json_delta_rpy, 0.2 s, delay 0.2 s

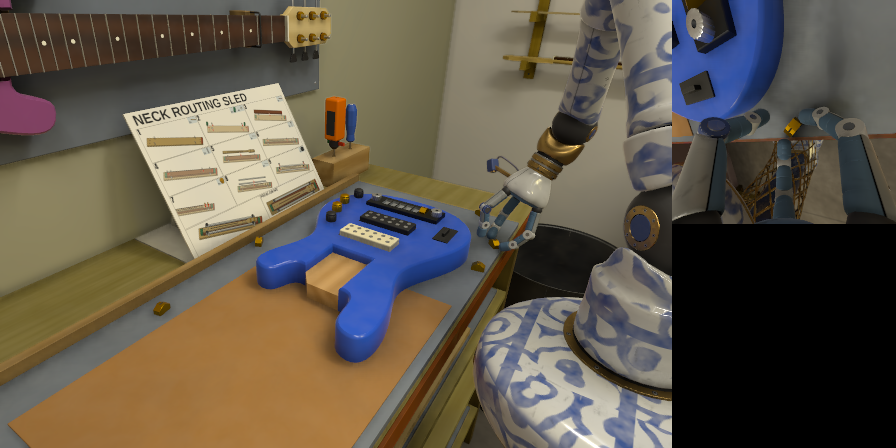R 307 -285 37, 33 32 -89, -64 -61 -46, 39, tips 0 -27 147, 24 14 147, -24 14 147. Base. Camera 139 558 459, 49 -75 -45, -83 -56 3

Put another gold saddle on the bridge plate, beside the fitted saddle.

{"arm": {"position": {"x": 0.0, "y": 0.1, "z": -1.9}}}
